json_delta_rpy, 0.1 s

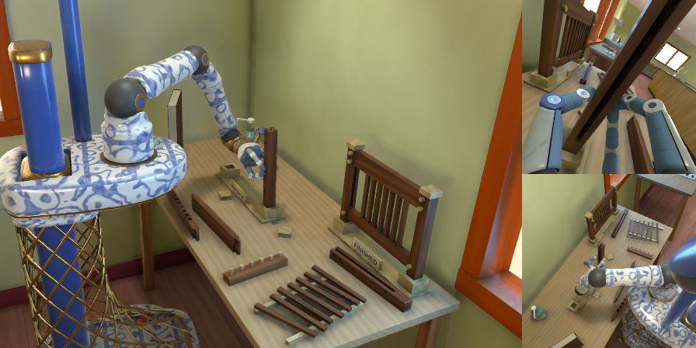R 489 24 876, 20 -98 -8, -98 -19 -5, 22, tips 0 -30 146, 7 11 141, -7 11 141. Base. Camera -57 -1470 1635, 30 85 -44, 95 -32 4

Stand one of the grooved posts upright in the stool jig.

{"arm": {"grip": 0.05}}
